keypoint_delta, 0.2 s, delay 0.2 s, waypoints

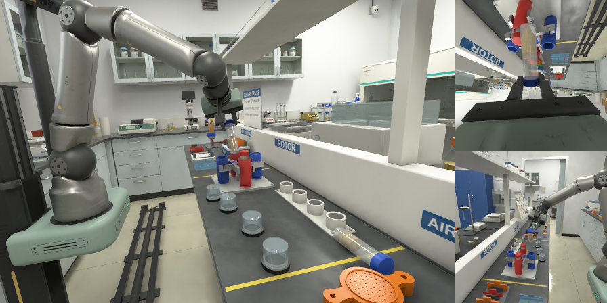R 1 53 726, 17 62 76, -98 20 5, 32. Camera 283, -1 20 98, 100 5 0

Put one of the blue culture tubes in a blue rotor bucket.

R469497526512452521532440535
